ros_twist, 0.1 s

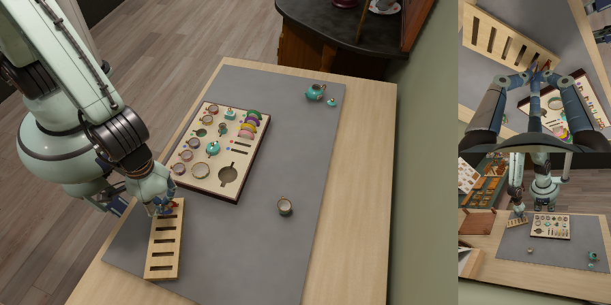R 354 -150 97, 1 -4 -100, -37 93 -4, 2, tips 0 -10 146, 6 5 145, -6 5 145. Base. Camera 660 -344 682, -28 53 -80, 93 36 -8

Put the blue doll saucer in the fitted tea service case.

twist: {linear: {x: 0.030, y: 0.062, z: 0.081}, angular: {x: 0.00, y: -0.01, z: -0.91}}
gripper: {position: 0.000}
thumb: {thumb_x: 0.000, thumb_y: 0.000, thumb_z: 0.000}
index: {index_x: -0.015, index_y: 0.010, index_z: -0.010}
middle: {middle_x: 0.010, middle_y: 0.004, middle_z: -0.009}
cmd_vel: {linear: {x: 0.000, y: 0.000}, angular: {z: 0.00}}
